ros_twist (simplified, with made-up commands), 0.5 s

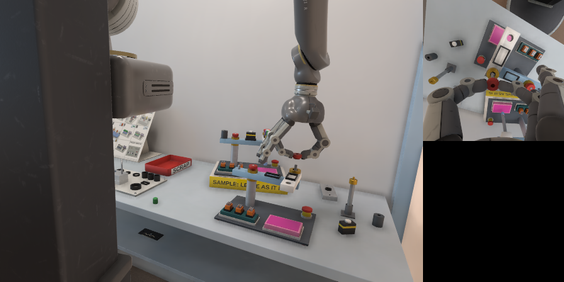R 428 -364 188, 0 3 -100, -14 99 3, 19, tips 0 -23 157, 30 97 176, 0 19 159, -30 98 175. Base. Camera -338 -290 385, 95 22 -21, 23 -97 4

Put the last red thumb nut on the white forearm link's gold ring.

twist: {linear: {x: -0.001, y: 0.001, z: -0.013}, angular: {x: 0.00, y: 0.00, z: 0.00}}
gripper: {position: 0.004}
thumb: {thumb_x: 0.000, thumb_y: 0.000, thumb_z: 0.000}
index: {index_x: 0.000, index_y: 0.000, index_z: 0.000}
middle: {middle_x: 0.000, middle_y: 0.000, middle_z: 0.000}
ring: {ring_x: 0.000, ring_y: 0.000, ring_z: 0.000}
cmd_vel: {linear: {x: 0.000, y: 0.000}, angular: {z: 0.000}}
